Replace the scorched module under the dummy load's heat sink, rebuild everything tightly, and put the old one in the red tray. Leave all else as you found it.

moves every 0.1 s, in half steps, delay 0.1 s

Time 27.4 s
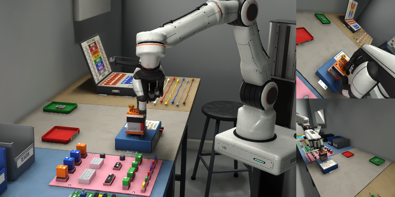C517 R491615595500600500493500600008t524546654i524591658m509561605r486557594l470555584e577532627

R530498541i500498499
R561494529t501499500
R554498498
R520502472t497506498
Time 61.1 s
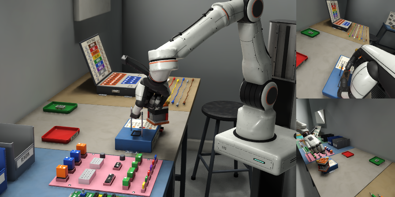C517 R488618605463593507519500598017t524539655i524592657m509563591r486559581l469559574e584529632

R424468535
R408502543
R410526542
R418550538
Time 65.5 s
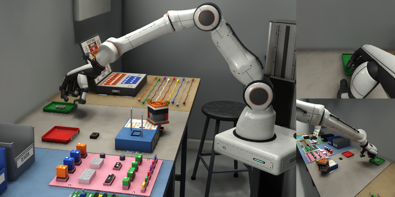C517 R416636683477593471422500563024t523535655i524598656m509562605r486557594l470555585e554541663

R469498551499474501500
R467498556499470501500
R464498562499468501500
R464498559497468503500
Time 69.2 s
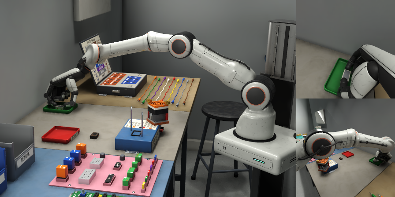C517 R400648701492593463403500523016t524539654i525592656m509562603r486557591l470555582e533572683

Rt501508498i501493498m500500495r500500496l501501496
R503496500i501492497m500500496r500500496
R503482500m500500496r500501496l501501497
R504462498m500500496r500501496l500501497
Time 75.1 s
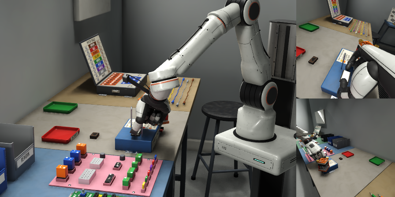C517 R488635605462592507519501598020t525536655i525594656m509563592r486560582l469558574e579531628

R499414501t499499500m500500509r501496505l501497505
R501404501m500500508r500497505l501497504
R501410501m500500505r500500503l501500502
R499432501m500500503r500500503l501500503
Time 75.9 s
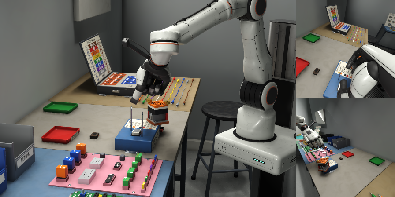C517 R488608605462592506519501598024t523534655i524598656m509562605r486556592l470555583e586528634

hold
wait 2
R500500503
R500500506
hold
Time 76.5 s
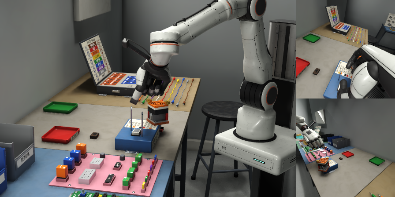C517 R488608605462592507519501598024t523534655i524598656m509562605r486557594l470555584e586528634

hold
hold
Rt500500501i500502503m500500501
Rt501492511i499512513m499501516r500499507l501499502
Rt500474521i501530521m498516545r499503537l502497521
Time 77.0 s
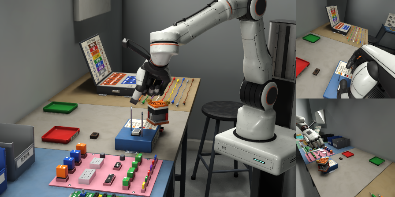C517 R488608606462592507519501598025t524534656i524600659m509562606r486557594l470555584e586528634

Rt502463519i503541516m497558565r496538570l499513554
Rt499463509i506533506m498575553r493584567l491559565
Rt498477501i503513500m499559523r496579537l488587539
Rt497489498i503505499m500530502r501551507l492573505
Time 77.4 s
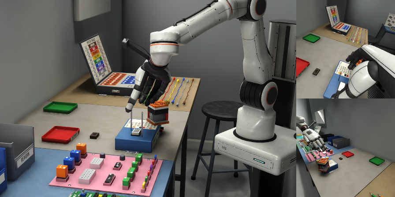C517 R488609606462592507519501598123t524491677i527646678m506626678r481615674l465591653e586528634

Rt498496499i502503499m500516499r502521498l499531493
Rl501511495
Rl500506497
R503498506500498500500t500506501i500496500m500492500r500496500l499500500
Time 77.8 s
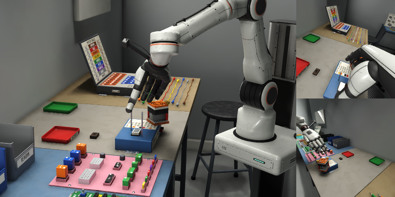C517 R488608606462592507519501598136t521485675i530645678m506649678r482649673l461644647e586528634

R508498512500494497500t500512501i500491500m500488500r500489500l500492504
R515496525501486493500t500515501i500492500m500488500r500489500l500490505
R524494539502478489500m500490500r500489500
R530494550502472486500m500495500r500496500l500498501
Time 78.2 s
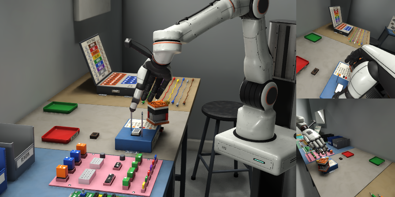C517 R490608609464593504511499599115t522499677i529635679m506636678r482638673l461635652e589527637

R532494554502470486500i500498499m500497500r500496500
R533494555502470486500t500501500m500499500r500497500
R533494555502470486500i500497500
R532494554505470486500t500504500i501500500m500499500
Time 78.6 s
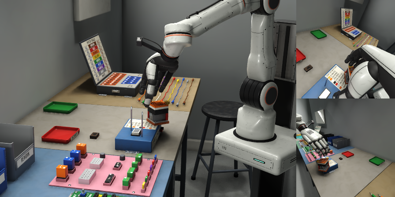C517 R498608620475597498487498599109t521501677i529633678m506632678r482633673l461634652e601524649

R532494551505470486500t500501500i500498500
R532494551504470484500t500499500i500499500
R530496553502472486500t500498500
R524496544502476489500
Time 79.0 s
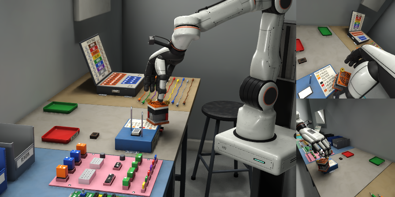C517 R505607632486599495463499593107t521502677i530631678m506631678r482632673l461634652e615524658

R518496530503482491500
R512498517504490496500
hold
hold
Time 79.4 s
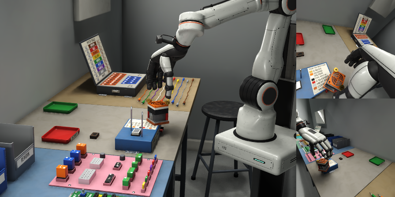C517 R509606638492600496452500588108t521502677i530631678m506631678r482632673l461634652e624526662

hold
hold
hold
R499500499
hold
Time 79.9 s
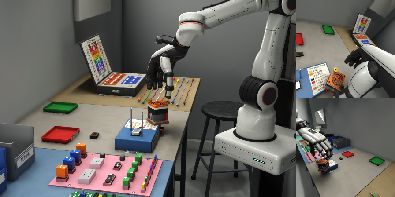C517 R509606637492600496453500588108t521502677i530631678m506631678r482632673l461634652e624526662

hold
hold
R497514500t500505500i500495500m500495500r500496500l500496502
R494534497t500510500i500490500m500490500r500490500l500490503
R494558495t500512500i500489500m500488500r500489500l500490502
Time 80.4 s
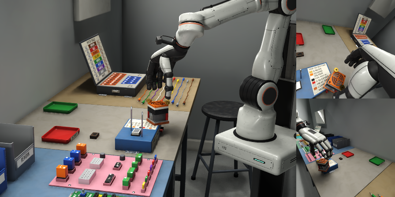C517 R509608637492600496453500588106t521503677i530630678m506630678r482631673l461633653e623526662

R493574493t499500500i500501500m499500500r500494500l500495501
R496586496t500512500i500494500m500497500r500494500l500496500
R500582500t500501500i500498500m500497500r500498500l500498500
R501564501t500503500i500496500r500497500l500497500
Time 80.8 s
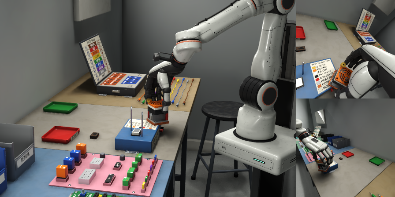C517 R507623636493600496453500588089t521512677i530623678m505623678r482620673l461623655e617524659

R501544501t500505500i500497500
R500530500t501525497i500488499m500495499
R500520500t500502500i500499500m500499500
R500510500499500499500t500492500i500502500m500499500
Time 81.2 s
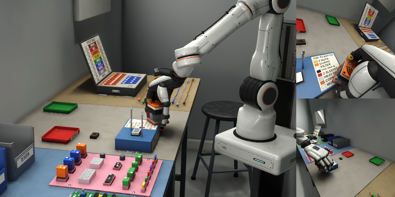C517 R508634636492600496453500588070t521524676i530614678m506617678r482618673l461620655e613524656

Rt500486500
Rt500494500
Rt500504500i500497500m500497500r500497500l500498500
Rt500511500i500491500m500492500r500492500l500492500
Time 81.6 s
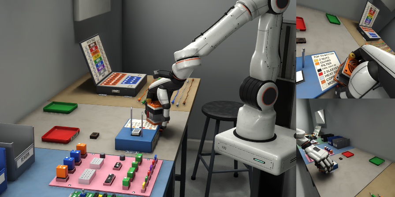C517 R508636636493600495453501588079t521515676i530616678m506616678r482617673l461620655e612524656

Rt500513500i500488500m500488500r500488500l500489500
Rt501509499i500496499m500498499r500495500l500495500
Rt502524495i500490498m500497498
Rt503542489i500481496m500493497
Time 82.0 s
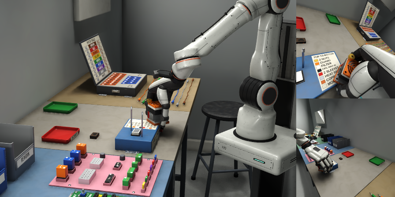C517 R508636636493600495453501588062t521525677i530608678m506609678r482607673l461610655e612524656

Rt503544487i499477495m500489497r500496499
Rt504546486i499471494m500483497r500491498
Ri499470494m501482497l500495500
Rt504546485
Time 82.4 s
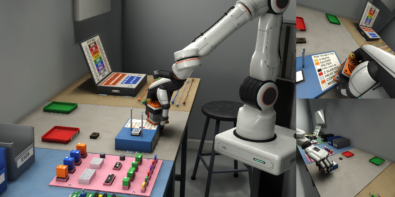C517 R508636636493600496453500588059t522529676i529610678m505610677r482608673l461611655e612524656

Rt502545486i500472494m501485496
Rt501539489i500476496m500487497r501495499
R500496500t501535491i500479496m500488497
R500492500t500532493i499481497m500489498r501496500
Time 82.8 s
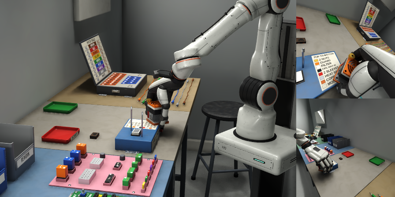C517 R508636636493600495453501588059t523528676i530609678m506609678r482607672l461606655e612524656

R500486500t500529493i499482497m500490498
R500478500t499527494i499483497m500491498
R501464501t500526494i500485497
R500448500t500527494i500484497
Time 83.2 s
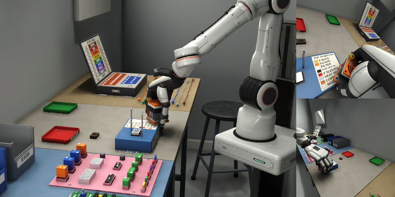C517 R508634636493600495453501588060t522527676i529608678m505609678r482607673l461606655e613524656

R496440496t500530493i500482497m501490498
R492438488500502500500t500533492i499481497r501495499
R486440476500512500500t500534492
R479440464500520500500
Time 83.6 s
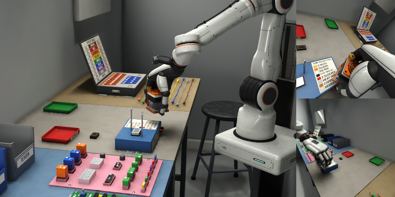C517 R507622635492600495453501588060t522527676i530608678m506609678r482607673l461606655e617524658

R471448452500524500500t501533492m500489497
R467456445500526500500t501532492
R467470447500528500500
R470480450500530500500
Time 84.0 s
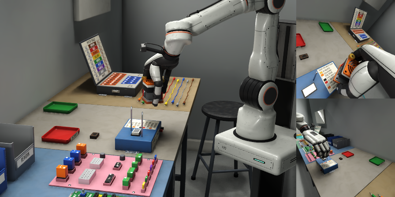C517 R501611625491600497470500595060t522527676i529608678m506608678r482607673l461606655e606524652

R471490452499532499500
R470494450497532500500
R470498450499532501500
R473500453497532503500
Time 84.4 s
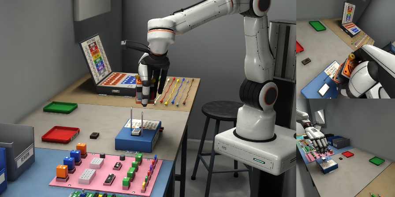C517 R494608614491600499494500600060t522527676i529608678m506608678r482607673l461606655e590526641

R477502463496526502500t500531493i500482497m501490498
R483502474497520500500
R491506486
R498508496499502501500
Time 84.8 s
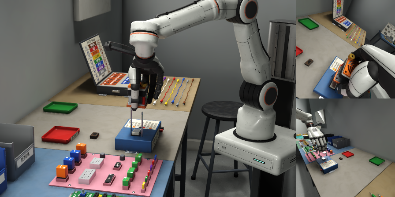C517 R489609605490600500516501599060t522527676i530608678m506609678r482607673l461606655e578531631

R500502500
hold
hold
R503496503
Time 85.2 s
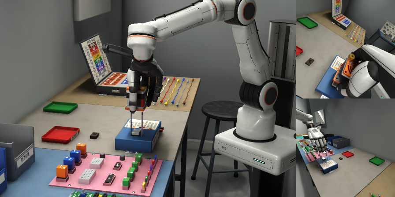C517 R488611604490599500517502599060t522527677i530608678m506608678r482607673l461606655e577532631

hold
hold
R502498504499502499500
R503502506499504499500
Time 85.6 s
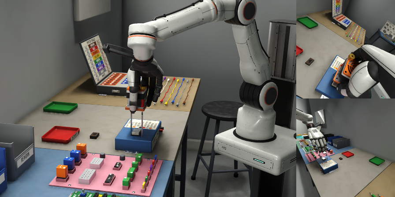C517 R488611604490599500517502599060t522527677i530608678m506608678r482607673l461606655e577532631

R502504504
R501506501
R503506503
R503506503
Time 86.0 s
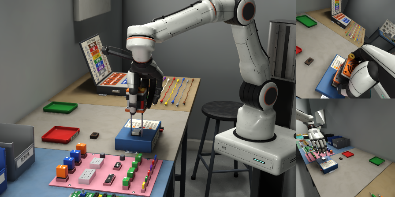C517 R488613605490600499518502598060t521527676i530608678m506608678r482607673l461606655e576532631

R501506501
R501506501
hold
R503498503i499483497r500496499
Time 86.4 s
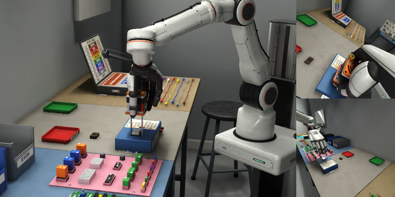C517 R488615605490600499518502598060t521527677i530608678m506608678r482607673l461606655e576532631

hold
R501496501t501531493
hold
hold
R503494503
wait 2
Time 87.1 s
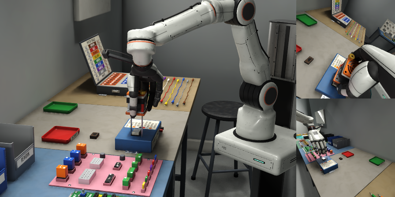C517 R488615605490600499518502598060t521527677i530608678m506608678r482607673l461606655e576532631

hold
R503502503
R503510503
R503522503
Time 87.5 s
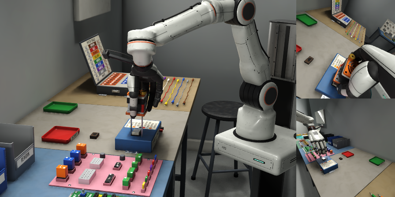C517 R488616605490600499518502598060t521527677i530608678m506608678r482607673l461606655e576532631

R503530503
R503534503
R503536503
R503536503
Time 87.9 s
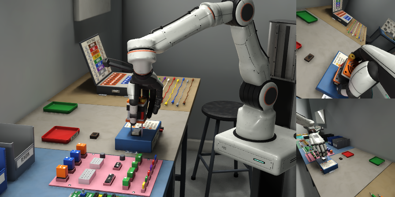C517 R488623605490600499518502598060t521527677i530608678m506608678r482607673l461606655e575533630

R503534503
R503528503
R503522503
R503514503
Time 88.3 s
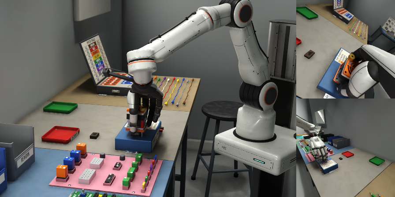C517 R488631605490600500518502598060t521527677i530608678m506608678r482607673l461606655e573534629

R503508503
hold
R503500503
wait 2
R503502503t500516497i500492499m500495499r500498500
Rt499500500i500499500m500499500r500499500
R503500503t500499500i500501500m500501500r500501500l500501500
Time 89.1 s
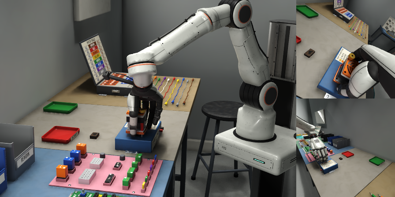C517 R488633605490600500518502598061t521525677i530608678m506608678r482607673l461606655e573534628

R501498501t500499500i500502500m500502500r500502500l500502500
Rt500499500i500503500m500503500r500503500l500503500
R501494501t500498500i500503500m500503500r500503500l500504500
R501480501t500491500i500508500m500508500r500508500l501509500
R501462501t500488500i500511500m500511500r500512500l500515500
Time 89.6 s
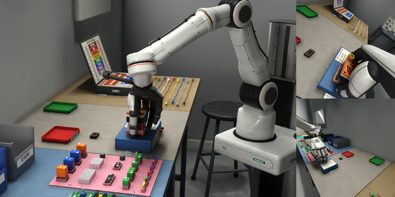C517 R489632605491600499518502598068t521522677i530612678m506612678r482610673l461610655e573534628

R501436501i500508500m500508500
R501412501t500496500
R501400501
R501408501
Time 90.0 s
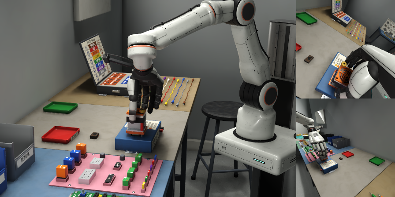C517 R489616605490600499518503598088t521512677i530621678m506621678r482621673l460624655e576532630

R508430500503502497500
R514458497504502498500
R511482497
R506494500
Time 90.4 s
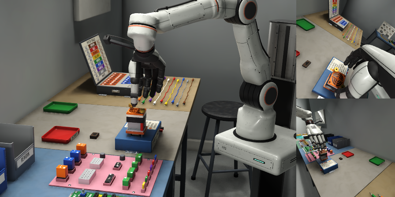C517 R490603605491600501519501598088t521512677i530621678m506621678r482621673l460624655e578531631

R501500501501500499500
hold
hold
R501498501
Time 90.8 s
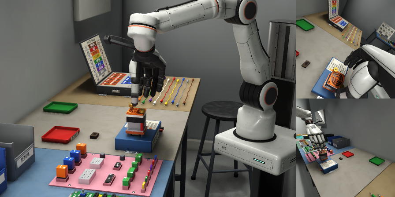C517 R491603605492600502519500598088t521512677i530621678m506621678r482621673l460624655e578531631

Rt500497501i499504501m500493498r500499500
Rt500489501i496513501m500469485r501478494l502490501
Rt500480500i494519500m501450460r502446469l506458493
Rt500478498i493519498m502454440r503443442l510432462
Rt500485497i495513497m502474452r503464439l507447437
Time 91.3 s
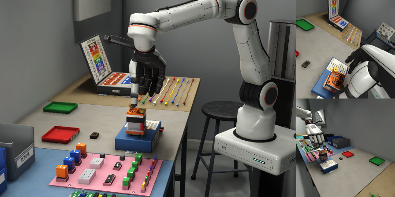C517 R491603605491600502519500598091t521495678i525639679m507577648r483578652l465592653e578531631

Rm501492477r502489460l503478445
Rm501497490r501498485l500499472
Ri500501500m501500493l500502489
Rr500500497
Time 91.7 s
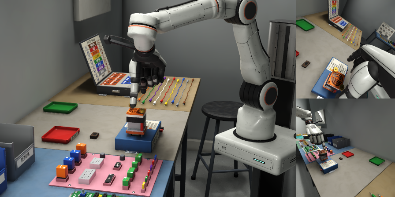C517 R491603605492600502519500598098t521485675i521648676m509561610r486556600l470554590e578531631

Rl500501496
Rr500500497
Rr500500497
hold
Rr500501498l501500500
hold
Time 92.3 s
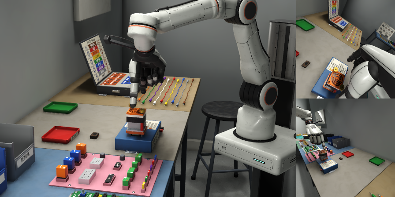C517 R491603605491600502519500598098t521485675i521646677m509562606r486557595l470555584e578531631

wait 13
R504500498499496499500t500508502i500497501
R505504494500490497500t500514502i500492501
R509510487500484494500t500517501i500488501
R513516483500478492500t500512500i500488500
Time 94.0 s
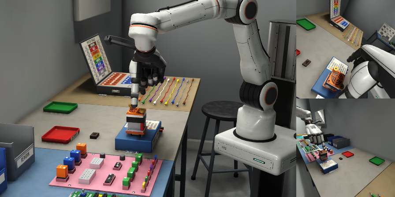C517 R491604604493600501515500599088t521492677i521642678m509562606r486557594l470555584e578531631

R515516481500476492500t500510500i500489500
R515514481498476493500t500512500i500489500
R511510485498482496500t500513500i500489500
R508506491500488497500t500511500i500489500
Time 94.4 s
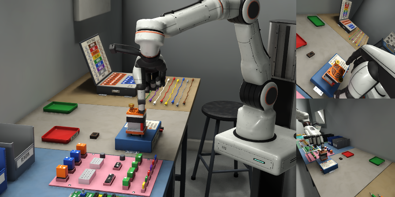C517 R494607599499600500498500600064t521509677i521626678m509562606r486557594l470555584e580531631

R504510496t501508497i500489497
R501516501t500508491i500489490
R500522503t500510484i501488481
R501524501t500506487i502489482
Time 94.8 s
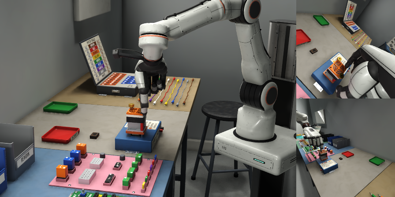C517 R495610598500600500492500600042t522522673i522610674m509562606r486557594l470555584e581530631

R501522501t501503491i502490489
R501518501t502506493i502490497
R501510501t502512495i501490500
Rt501511496i500495500
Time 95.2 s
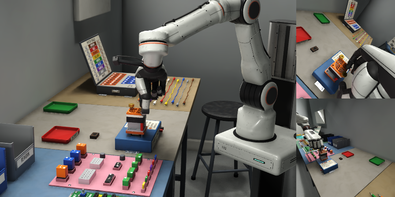C517 R495615598500600500493500600026t523531658i524595656m509562606r486557594l470555584e580531630

Ri500496500
Rt500503500
R503498503
R514498508t500502500
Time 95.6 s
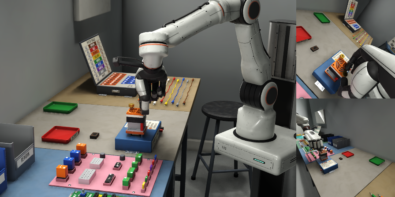C517 R495616598500600500493500600012t524542655i525589657m509562606r486557594l470555584e580531630

R527498515t500503500i500499500
R498496517t501502498i501495498m500500499r500500498l500500499
R451498515t501500500i500499500r500500499l500500501
R449500493t502503499i501498499l501500500
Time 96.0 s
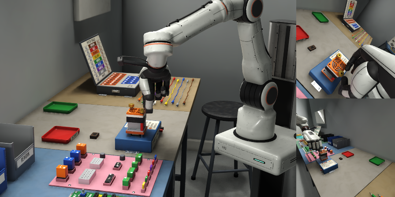C517 R497616600499600500493500600010t523543655i525587656m509562606r486557594l470555584e582530632

R478502471t503508498i500498499m500500497r500501497l500500498
R526502466t501504500i500501501m499500501r500500501l501500500
R563498479i499502501r500500501l500500501
R561500508
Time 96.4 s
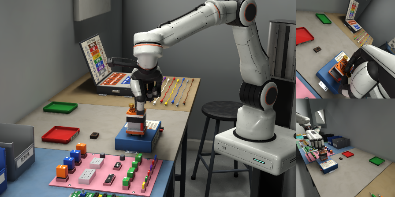C517 R492616596500600501492499600006t525547654i526588656m509562604r486557592l470555583e578532628

R527502530
R473500538
R439498525
R447500495
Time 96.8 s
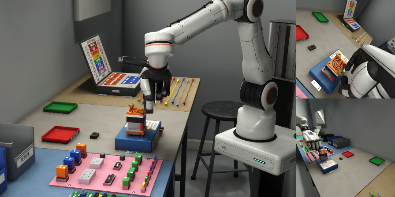C517 R497616600500600500492500600009t523545655i525589657m508561606r486557594l470555585e582530632

R478504471t504506498
R526502466
R564498481
R558496508
